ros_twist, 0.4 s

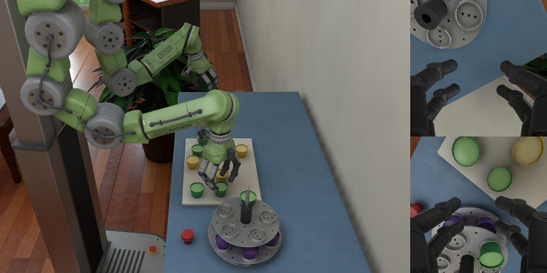R 454 -143 117, 1 0 -100, 67 75 0, 42, tips 18 -29 146, 18 29 146, -18 29 146, -18 -29 146. L 343 452 111, 21 27 -94, -79 61 0, 54, tips 19 35 147, 18 -35 147, -18 -34 147, -18 34 147. Base. Camera 518 -1054 919, -9 81 -58, 99 12 0

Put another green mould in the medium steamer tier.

right_twist: {linear: {x: -0.153, y: 0.085, z: -0.060}, angular: {x: 0.00, y: 0.00, z: 0.46}}
right_gripper: {position: 0.042}
right_thumb: {thumb_x: 0.000, thumb_y: 0.000, thumb_z: 0.000}
right_index: {index_x: 0.000, index_y: 0.000, index_z: 0.000}
right_middle: {middle_x: 0.000, middle_y: 0.000, middle_z: 0.000}
right_ring: {ring_x: 0.000, ring_y: 0.000, ring_z: 0.000}
left_twist: {linear: {x: 0.001, y: 0.000, z: 0.000}, angular: {x: 0.00, y: 0.00, z: 0.00}}
left_gripper: {position: 0.053}
left_thumb: {thumb_x: 0.000, thumb_y: 0.000, thumb_z: 0.000}
left_index: {index_x: 0.000, index_y: 0.000, index_z: 0.000}
left_middle: {middle_x: 0.000, middle_y: 0.000, middle_z: 0.000}
left_ring: {ring_x: 0.000, ring_y: 0.000, ring_z: 0.000}
cmd_vel: {linear: {x: 0.000, y: 0.000}, angular: {z: 0.000}}
